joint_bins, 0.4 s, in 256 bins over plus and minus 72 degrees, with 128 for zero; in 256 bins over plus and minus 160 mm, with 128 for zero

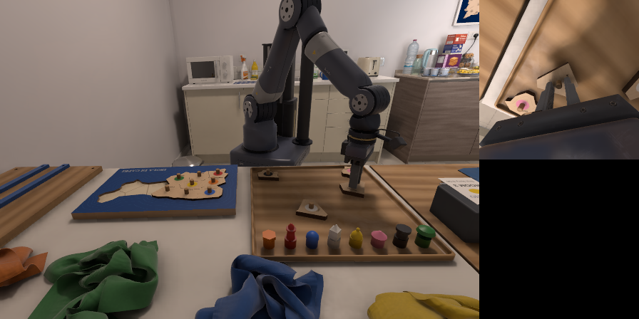R joints -60 38 89 0 53 -20, 285 390 834, 0 0 -100, 98 -17 0, 23. Torso joints 421. Base. Camera 944 394 1170, -80 -45 -40, -47 88 -4

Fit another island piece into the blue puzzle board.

128 129 128 128 128 128 0 128 128 128 128
